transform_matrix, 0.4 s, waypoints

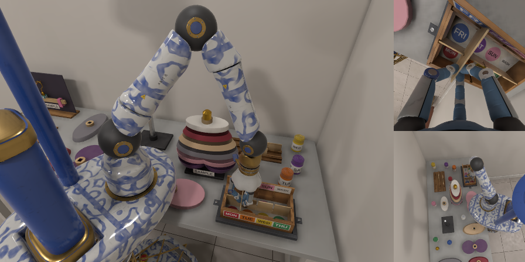R 284 -277 83, 0 2 -100, 40 -92 -2, 0, tips 0 -9 146, 6 4 145, -4 4 146. Base. Camera -186 -475 740, 62 51 -60, 63 -78 -2
matrix: 0.917 0.398 -0.003 0.284 0.398 -0.917 0.019 -0.277 0.005 -0.019 -1.000 0.083; gripper: 0.000; thumb: 0.000 -0.009 0.146; index: 0.006 0.004 0.145; middle: -0.004 0.004 0.146
base: 0.000 0.000 0.000

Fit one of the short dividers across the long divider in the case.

matrix: 0.918 0.397 -0.004 0.283 0.397 -0.918 0.020 -0.276 0.004 -0.020 -1.000 0.055; gripper: 0.023; thumb: 0.000 0.015 0.131; index: -0.018 -0.010 0.124; middle: 0.019 -0.012 0.124
